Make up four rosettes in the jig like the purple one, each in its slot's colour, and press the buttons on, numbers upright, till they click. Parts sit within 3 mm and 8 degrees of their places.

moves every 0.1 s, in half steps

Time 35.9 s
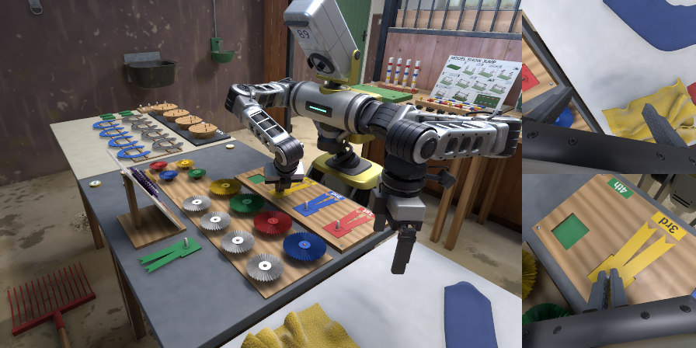C527 R515631473494583556599500511006e483567502 L560605369500600500495500400110e620561407

R500502500500500500520
hold
hold
hold
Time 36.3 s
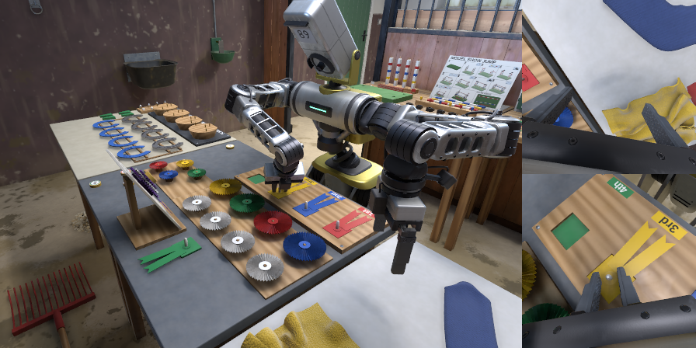C527 R515631473494583556599500511026e484567502 L560605369500600500495500400110e620561407

R500492500 L493500503500500502500
R500480500 L480502507499500504500
R495462503 L456506516501498508490
R490446508 L428510527500496512500
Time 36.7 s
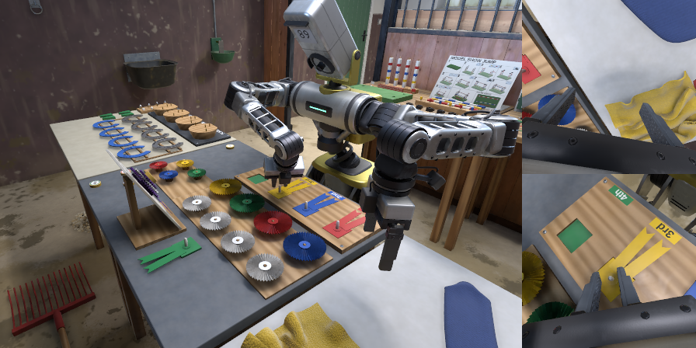C527 R514625473494583556599500511026e483565503 L553606371496600500496500400100e619561406

R478444520498514500505e472460529 L402512537499494516489
R463458536494538499500 L382514543500492520500
R451474546490558500500 L374516546500492520490
R448486549487570502500 L371516547500492522500e438478493
